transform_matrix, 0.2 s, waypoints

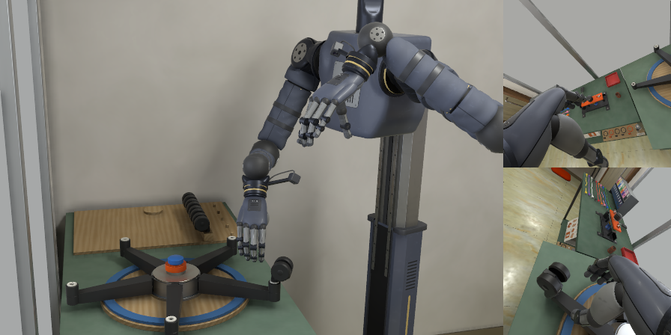R 432 74 155, -4 1 -100, 59 80 -2, 61, tips 15 9 125, 21 84 125, 4 85 125, -12 85 121, -28 86 109. L 439 331 509, 0 0 -100, -100 0 0, 96, tips 15 12 123, 21 -106 124, 4 -106 125, -13 -107 122, -28 -104 102. Base. Camera 1241 1353 796, -50 -82 -27, -86 52 2
right matrix: -0.803 0.594 -0.039 0.432 0.594 0.804 0.009 0.074 0.037 -0.016 -0.999 0.155; gripper: 0.061; thumb: 0.015 0.009 0.125; index: 0.021 0.084 0.125; middle: 0.004 0.085 0.125; ring: -0.012 0.085 0.121; little: -0.028 0.086 0.109
left matrix: 0.000 -1.000 0.000 0.439 -1.000 0.000 -0.001 0.331 0.001 0.000 -1.000 0.509; gripper: 0.096; thumb: 0.015 0.012 0.123; index: 0.021 -0.106 0.124; middle: 0.004 -0.106 0.125; ring: -0.013 -0.107 0.122; little: -0.028 -0.104 0.102
base: 0.000 0.000 0.000

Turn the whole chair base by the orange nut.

right matrix: -0.879 0.476 -0.031 0.478 0.476 0.879 0.001 0.027 0.028 -0.014 -1.000 0.151; thumb: 0.016 0.008 0.124; index: 0.021 0.085 0.125
left matrix: 0.000 -1.000 0.000 0.440 -1.000 0.000 0.000 0.330 0.000 0.000 -1.000 0.509
